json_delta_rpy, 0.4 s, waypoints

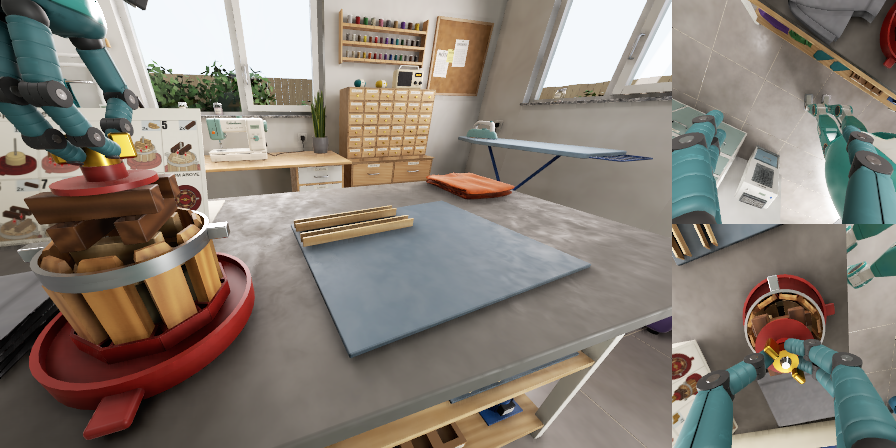R 496 -49 1045, 0 0 -100, -81 58 0, 13, tips 0 -17 144, 12 8 142, -12 19 146. L 276 391 1181, 0 0 -100, 0 -100 0, 126, tips 0 75 145, 12 -74 147, -12 -74 147. Base. Head -42 26. Camera 177 -62 1070, 67 -61 -44, -67 -74 0

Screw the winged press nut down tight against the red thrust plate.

{"right": {"position": {"x": -2.2, "y": 3.1, "z": 0.9}, "rotation": {"roll": 0.0, "pitch": 0.0, "yaw": -18.7}, "grip": 0.00, "thumb": {"thumb_x": 0.0, "thumb_y": 25.7, "thumb_z": -13.1}, "index": {"index_x": 0.0, "index_y": -10.0, "index_z": -4.3}, "middle": {"middle_x": 0.0, "middle_y": -23.8, "middle_z": -9.4}}, "left": {"position": {"x": -0.4, "y": 0.2, "z": -0.4}}, "head": {"pan": 0.1, "tilt": 0.0}}
